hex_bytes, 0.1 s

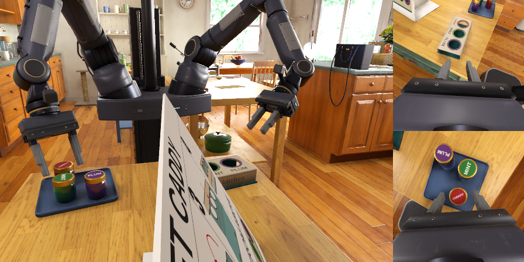R -310 276 567, 32 90 -28, -66 0 -75, 68. L 174 226 718, -62 61 -48, -61 -1 79, 37. Camera 1131, 0 32 95, 100 -1 0

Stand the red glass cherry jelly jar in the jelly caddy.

7F97FB801800800800AEF7FE8007FA800800800A8C
